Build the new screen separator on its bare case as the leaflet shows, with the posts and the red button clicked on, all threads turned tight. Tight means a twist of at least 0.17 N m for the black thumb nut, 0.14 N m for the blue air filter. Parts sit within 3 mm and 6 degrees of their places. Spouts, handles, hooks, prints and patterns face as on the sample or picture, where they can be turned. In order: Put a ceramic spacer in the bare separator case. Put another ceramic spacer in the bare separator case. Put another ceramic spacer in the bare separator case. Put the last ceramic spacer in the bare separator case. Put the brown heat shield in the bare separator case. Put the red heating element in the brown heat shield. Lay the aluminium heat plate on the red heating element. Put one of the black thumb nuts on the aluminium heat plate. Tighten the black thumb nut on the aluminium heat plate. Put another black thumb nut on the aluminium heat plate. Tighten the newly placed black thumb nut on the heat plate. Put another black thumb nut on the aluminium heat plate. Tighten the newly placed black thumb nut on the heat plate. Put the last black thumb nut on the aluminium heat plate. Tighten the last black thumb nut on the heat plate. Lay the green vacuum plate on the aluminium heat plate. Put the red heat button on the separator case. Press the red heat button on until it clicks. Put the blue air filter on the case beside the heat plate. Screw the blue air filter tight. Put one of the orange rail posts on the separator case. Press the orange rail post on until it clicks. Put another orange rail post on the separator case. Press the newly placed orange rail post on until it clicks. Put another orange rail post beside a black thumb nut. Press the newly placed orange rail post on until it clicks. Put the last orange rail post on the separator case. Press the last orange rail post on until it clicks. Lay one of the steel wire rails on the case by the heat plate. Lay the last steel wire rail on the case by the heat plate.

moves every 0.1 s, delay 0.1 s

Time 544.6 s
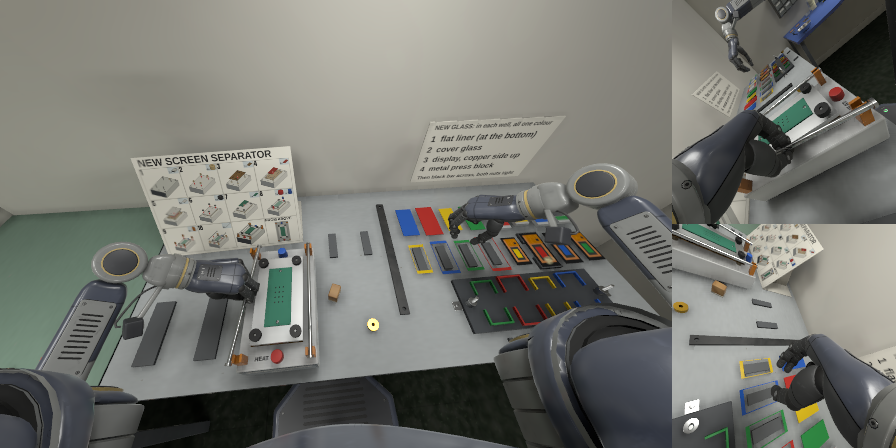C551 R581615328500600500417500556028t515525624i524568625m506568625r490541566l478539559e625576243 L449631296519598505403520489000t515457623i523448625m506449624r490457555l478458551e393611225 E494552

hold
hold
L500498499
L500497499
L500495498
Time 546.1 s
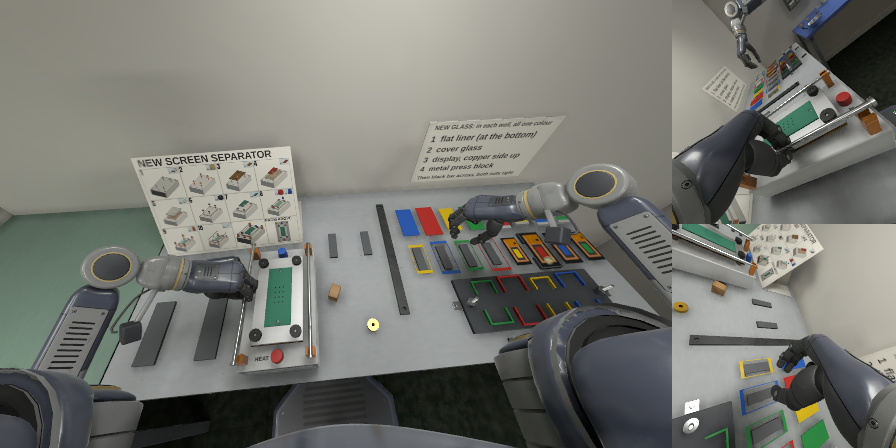C551 R581615328500600500417500556028t515525624i524568625m506568625r490541566l478539559e625576243 L449628296519598507404520481000t515457623i523448625m506449624r490457555l478458551e393611223 E494552

hold
hold
L500499499
hold
L499500499
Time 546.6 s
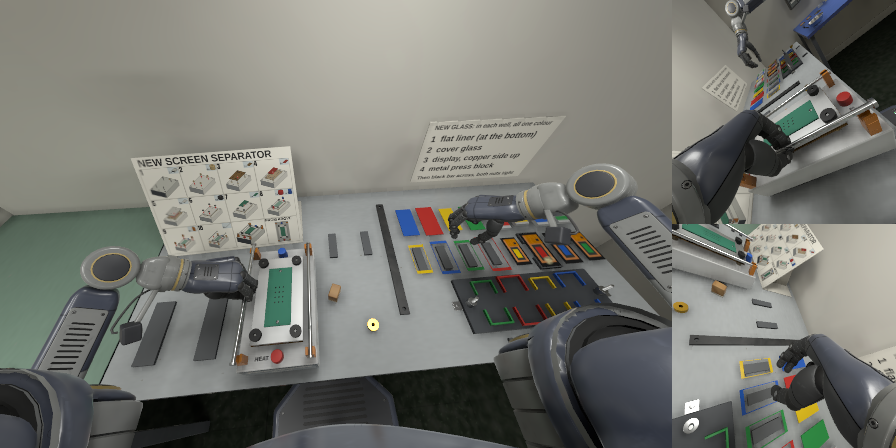C551 R581615328500600500417500556028t515525624i524568625m506568625r490541566l478539559e625576243 L449629296519598507404520481000t515457623i523448625m506449624r490457555l478458551e393611222 E494552

L499501499
L499502499
L500503499
L500503499
L500502499
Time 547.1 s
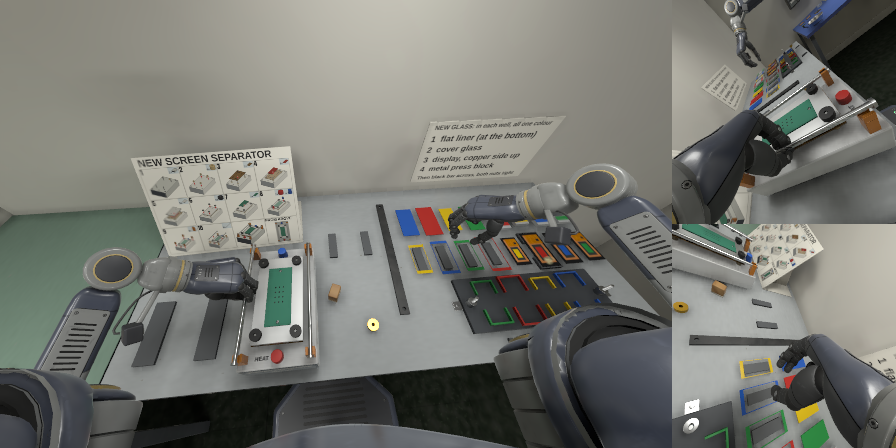C551 R581615328500600500417500556028t515525624i524568625m506568625r490541566l478539559e625576243 L449630296519598507404520481000t515457623i523448625m506449624r490457555l478458551e394611222 E494552

L500502499
L500502499
L499502499
L499502499
L500502499
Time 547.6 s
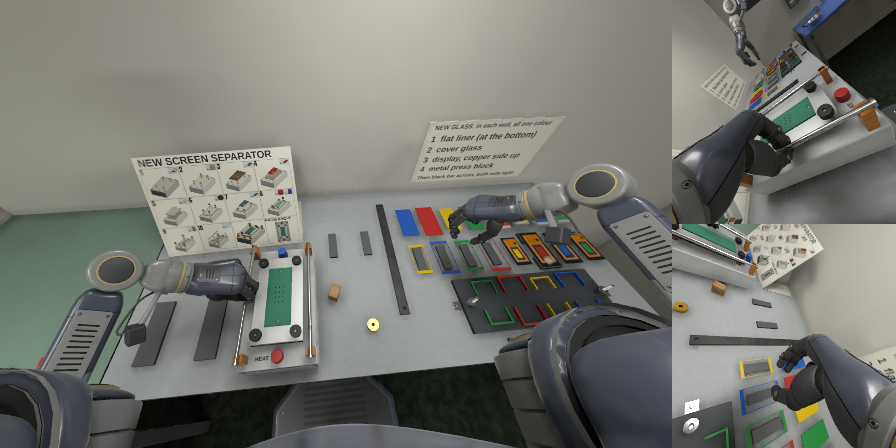C551 R581615328500600500417500556028t515525624i524568625m506568625r490541566l478539559e625576243 L449631296519598507404520481000t515457623i523448625m506449624r490457555l478458551e395612221 E494552

hold
hold
hold
L499500499t500497499i500501499m500499499r500501504l500500503
Lt500503501i501498501m500497501l500501504
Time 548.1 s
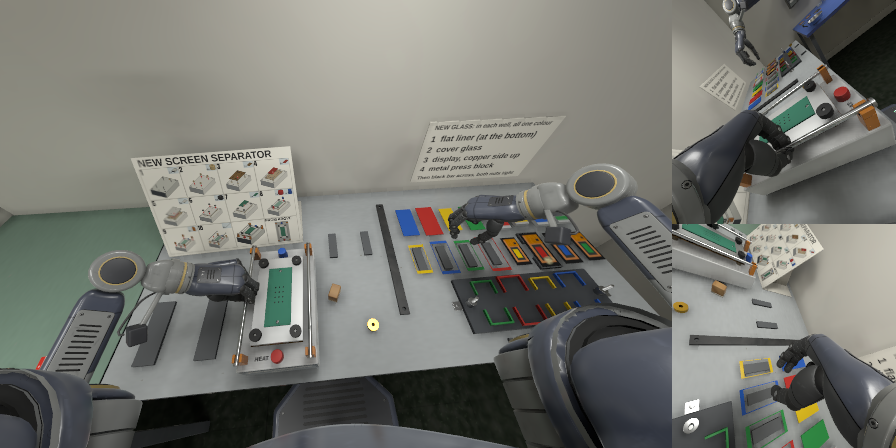C551 R581615328500600500417500556028t515525624i524568625m506568625r490541566l478539559e625576243 L449632296519598507404520481000t515457623i523448625m506449624r490457555l478458551e395612221 E494552

L499500499t500511501i501491501m500490501r500502507l501503506
Lr500501504l500501503
L499498499t500508501i500494500m500493500
Lt500503500i500494500m500494501r500500502l500500502
L501497499i500495501m500496501
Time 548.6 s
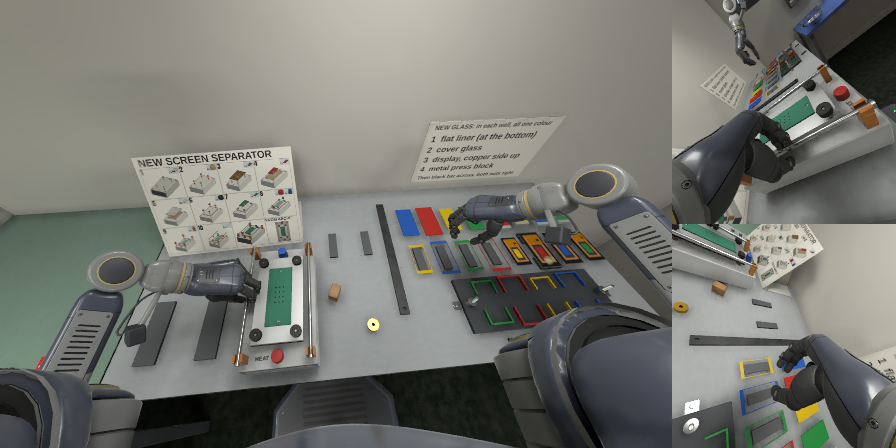C551 R581615328500600500417500556028t515525624i524568625m506568625r490541566l478539559e626576243 L448632296519598507404520480012t515468624i524441625m506439625r490459562l478460556e395612221 E494552

Li500495501m500496501r500500502
Lm500498501r500500502l501500501
hold
hold
L501499499t500506500i501489501m500493500l500501501
L501498499i501488501m500492500
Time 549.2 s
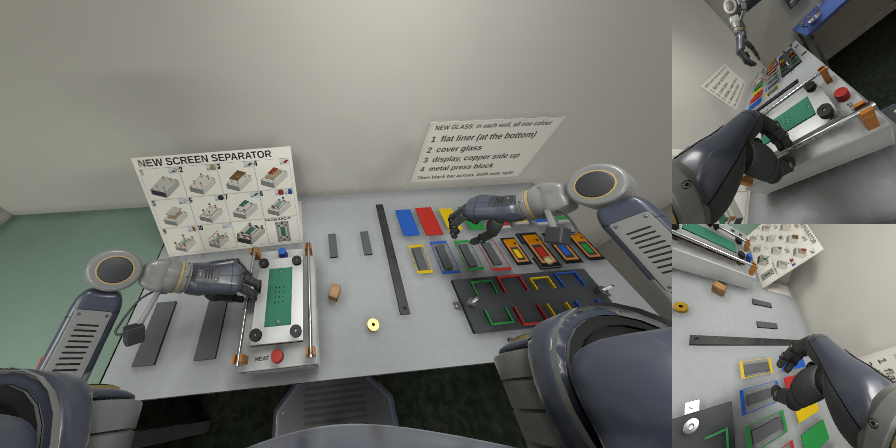C551 R581615328500600500417500556028t515525624i524568625m506568625r490541566l478539559e626576243 L449631296519598507404520481015t515468624i523439625m506437625r490460566l479460559e395612221 E494552

L501497499i501487501m500492500
L502495499m500497500
L500491499i500502500m500502500
L499489499i500506500m500504500
L498490500500499500500t500500501
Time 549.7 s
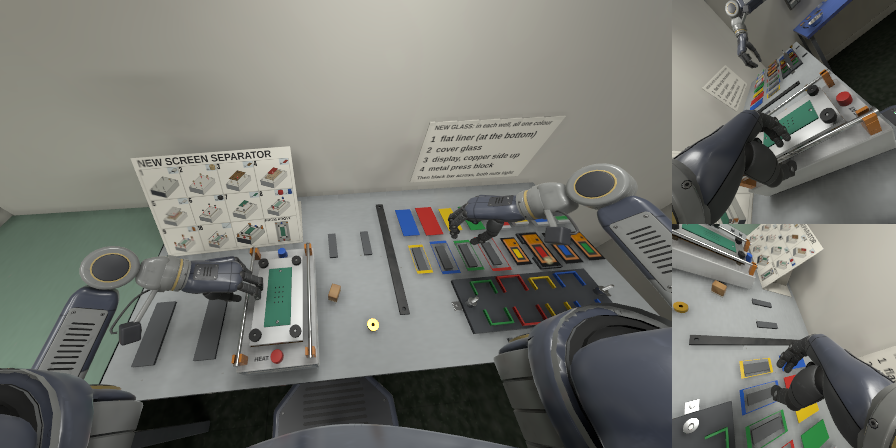C551 R580615328500600500417500556028t515525624i524568625m506568625r490541566l478539559e625576243 L449628296519598507404520481029t515474624i524428626m506430625r490460566l478461560e394611222 E494552

L496491501500498501500
L488490502499496502500
L479488505499492502500
L468488509498488503500
L460488511497485505500e488484496
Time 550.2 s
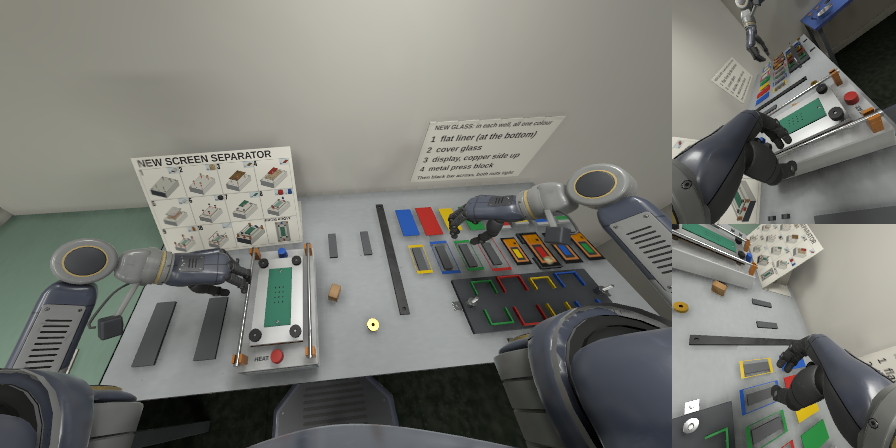C551 R580615328500600500417500556028t515525624i524568625m506568625r490541566l478539559e625576243 L442622298516598507406517471026t515474625i524432626m506432625r490460566l478461560e391608223 E494552

L455489513497483505500e487481496
L453490514497482505500e488482497
L452491514496482505500e489483499
L454492513496483505500e489483501
L460493511497485504500e491485502
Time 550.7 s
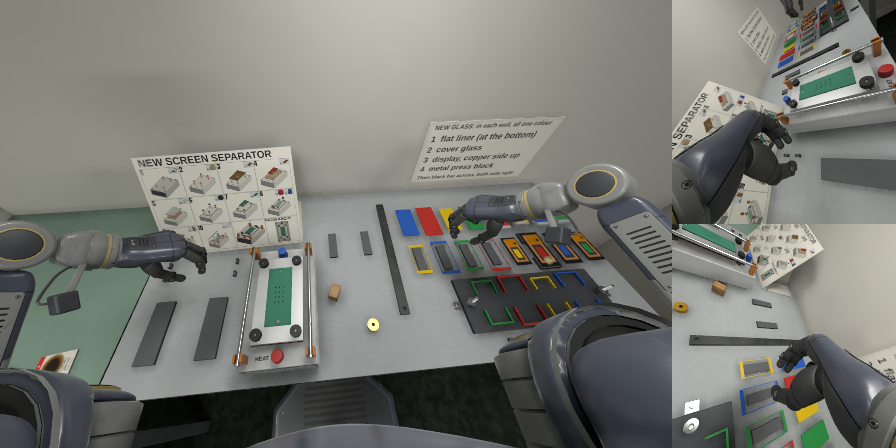C551 R581615328500600500417500556028t515525624i524568625m506568625r490541566l478539559e626576243 L416617305505600503419506442026t515474625i524432626m506432625r490460566l478461560e385599222 E494552

L467494510497488504500
L477496507498491503500
L486498503499495502500
L493499500500498501500
hold
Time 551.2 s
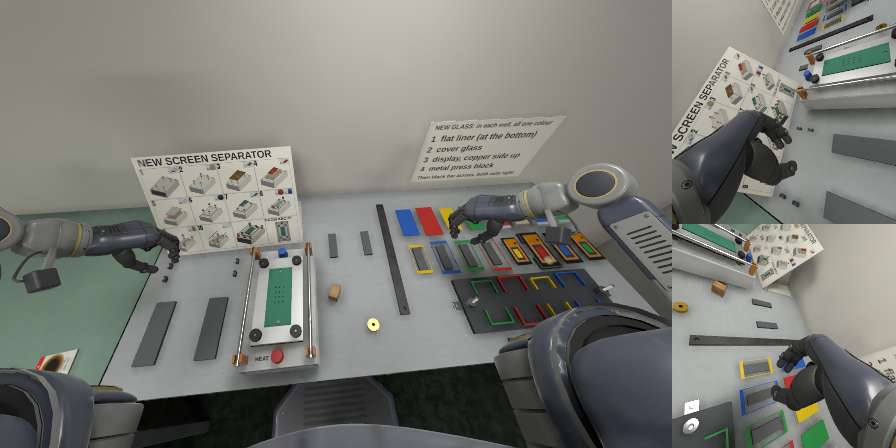C551 R581614328500600500417500556028t515525624i524568625m506568625r490541566l478539559e626576243 L403615309500600499430500428026t515474625i524432626m506433625r490460566l478461560e381593223 E494552

hold
hold
hold
hold
hold
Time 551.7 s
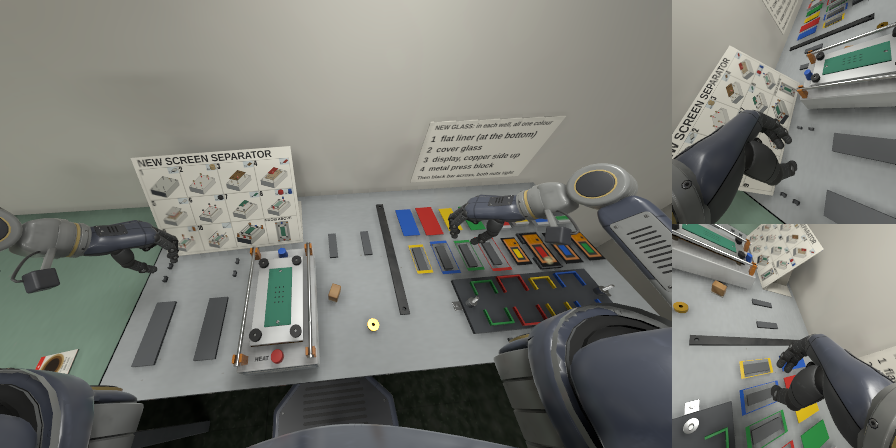C551 R581614328500600500417500556028t515525624i524568625m506568625r490541566l478539559e626576243 L402615309500600500430500428026t515474625i524432626m506433625r490460566l478461560e381593223 E494552

hold
hold
hold
hold
hold
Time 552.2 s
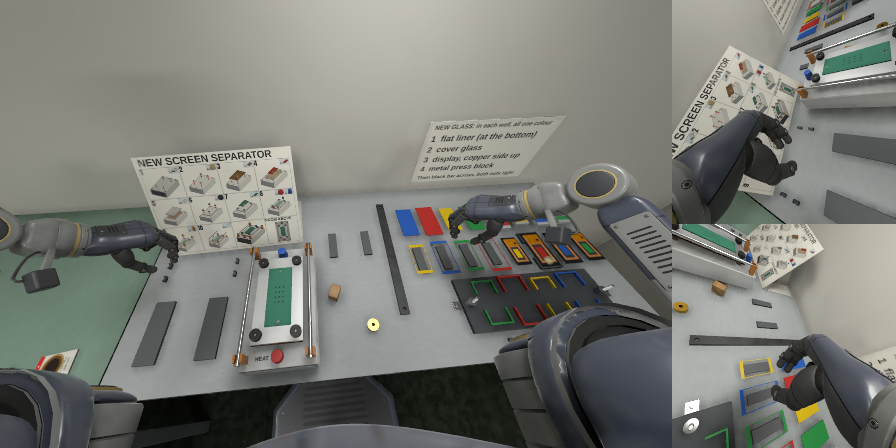C551 R581614328500600500417500556028t515525624i524568625m506568625r490541566l478539559e626576243 L402615309500600500430500428026t515474625i524432626m506433625r490460566l478461560e381593223 E494552

done
